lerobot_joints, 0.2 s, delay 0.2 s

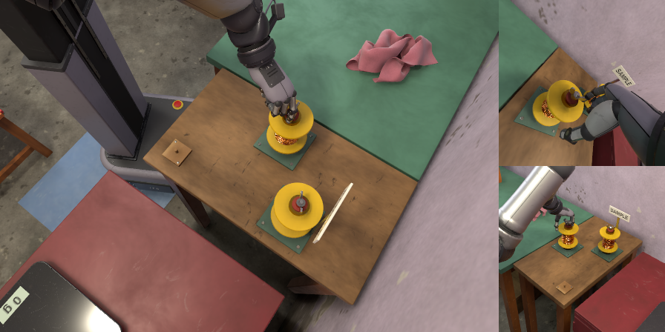R joints 148 31 12 122 75 50 -59, 485 -235 144, 0 0 -100, 72 -69 0, 42, tips 13 2 104, 12 76 105, 5 37 62, -8 34 55. Torso joints 764. Base. Camera 466 -582 703, -3 36 -93, 99 12 1
{"j1.pos": 147.9, "j2.pos": 30.7, "j3.pos": 12.1, "j4.pos": 121.6, "j5.pos": 75.0, "j6.pos": 49.6, "j7.pos": -59.2, "grip.pos": 52, "thumb_x.pos": 12.9, "thumb_y.pos": 2.1, "thumb_z.pos": 104.3, "index_x.pos": 11.6, "index_y.pos": 76.4, "index_z.pos": 105.0, "middle_x.pos": 5.4, "middle_y.pos": 36.6, "middle_z.pos": 62.1, "ring_x.pos": -8.4, "ring_y.pos": 33.6, "ring_z.pos": 55.3, "t1.pos": 763.8, "forward.pos": 0.0, "left.pos": 0.0, "turn_left.pos": 0.0}

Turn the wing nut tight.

{"j1.pos": 147.9, "j2.pos": 28.5, "j3.pos": 14.7, "j4.pos": 124.5, "j5.pos": 75.6, "j6.pos": 51.4, "j7.pos": -55.2, "grip.pos": 50, "thumb_x.pos": 12.6, "thumb_y.pos": 2.8, "thumb_z.pos": 104.0, "index_x.pos": 12.5, "index_y.pos": 73.3, "index_z.pos": 105.9, "middle_x.pos": 5.4, "middle_y.pos": 36.6, "middle_z.pos": 62.2, "ring_x.pos": -8.4, "ring_y.pos": 33.6, "ring_z.pos": 55.4, "t1.pos": 763.9, "forward.pos": -0.1, "left.pos": 0.2, "turn_left.pos": 0.0}
